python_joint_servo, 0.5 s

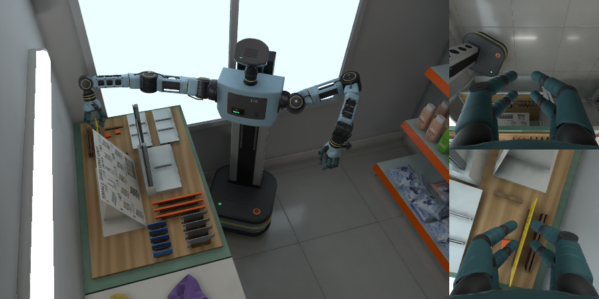R joints -57 96 71 28 103 -100 -12, 330 -725 166, 33 23 -92, 73 -67 9, 19, tips 18 -18 131, 19 18 131, -19 18 131, -19 -18 131. L joints 49 124 -48 127 117 -77 -142, 298 426 154, 6 -12 -99, 87 49 0, 21, tips 19 18 131, 19 -18 131, -19 -18 131, -19 19 131. Torso joints 634. Base. Camera 1660 227 1611, -67 -14 -73, -23 97 2
right.servo_j([-0.986, 1.671, 1.237, 0.488, 1.794, -1.739, -0.213])
right.gripper.move(0.019)
right.move_thumb(0.018, -0.018, 0.131)
right.move_index(0.019, 0.018, 0.131)
right.move_middle(-0.019, 0.018, 0.131)
right.move_ring(-0.019, -0.018, 0.131)
left.servo_j([0.858, 2.167, -0.843, 2.212, 2.045, -1.347, -2.486])
left.gripper.move(0.021)
left.move_thumb(0.019, 0.018, 0.131)
left.move_index(0.019, -0.018, 0.131)
left.move_middle(-0.019, -0.018, 0.131)
left.move_ring(-0.019, 0.019, 0.131)
torso.move(0.634)
base.move(0.000, 0.000, 0.000)

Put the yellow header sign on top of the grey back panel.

right.servo_j([-1.050, 1.742, 0.836, 0.406, 2.119, -1.553, 0.014])
right.move_thumb(0.019, -0.018, 0.131)
right.move_ring(-0.019, -0.018, 0.132)
left.servo_j([0.857, 2.167, -0.841, 2.211, 2.047, -1.349, -2.487])
left.move_ring(-0.019, 0.018, 0.131)
base.move(0.000, 0.000, 0.001)
